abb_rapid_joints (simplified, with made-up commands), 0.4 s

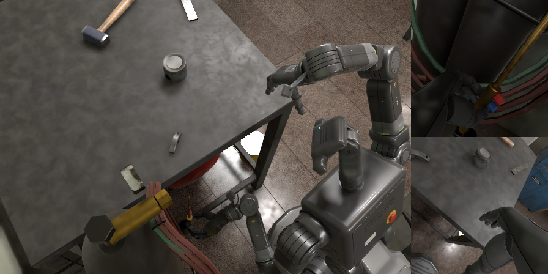R joints 168 7 -77 67 114 -115 70, 426 21 1102, -24 0 -97, 97 0 -24, 96, tips 15 -12 123, 21 106 124, 4 106 125, -13 107 122, -28 104 102. L joints 12 14 -14 134 -63 -100 135, 445 380 625, 78 45 -43, 48 -88 -6, 16, tips 15 -35 125, 23 -67 124, 3 -65 123, -12 -79 121, -28 -85 109. Torso joints 44. Camera 150 552 2019, 33 -28 -90, -66 -75 -1
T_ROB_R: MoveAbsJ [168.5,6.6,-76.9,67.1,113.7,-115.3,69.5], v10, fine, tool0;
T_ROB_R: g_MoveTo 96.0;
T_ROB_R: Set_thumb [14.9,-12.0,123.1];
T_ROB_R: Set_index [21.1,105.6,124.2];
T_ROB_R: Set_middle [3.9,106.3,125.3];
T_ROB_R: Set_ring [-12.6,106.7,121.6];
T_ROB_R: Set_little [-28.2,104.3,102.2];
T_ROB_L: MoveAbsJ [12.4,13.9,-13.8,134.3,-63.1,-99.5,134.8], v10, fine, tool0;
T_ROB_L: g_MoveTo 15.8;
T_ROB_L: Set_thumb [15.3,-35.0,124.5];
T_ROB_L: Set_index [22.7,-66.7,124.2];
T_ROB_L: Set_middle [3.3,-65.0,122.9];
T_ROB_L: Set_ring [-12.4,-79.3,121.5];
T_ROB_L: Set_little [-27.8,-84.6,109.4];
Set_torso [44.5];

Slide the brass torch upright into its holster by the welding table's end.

T_ROB_R: MoveAbsJ [168.5,6.7,-76.8,67.2,113.8,-115.3,69.6], v10, fine, tool0;
T_ROB_L: MoveAbsJ [25.6,6.3,-11.6,120.7,-69.3,-107.0,135.2], v150, fine, tool0;
T_ROB_L: g_MoveTo 0.5;
T_ROB_L: Set_thumb [18.5,-60.6,114.3];
T_ROB_L: Set_index [21.5,-54.6,120.3];
T_ROB_L: Set_middle [4.8,-54.0,118.5];
T_ROB_L: Set_ring [-12.4,-79.5,121.5];
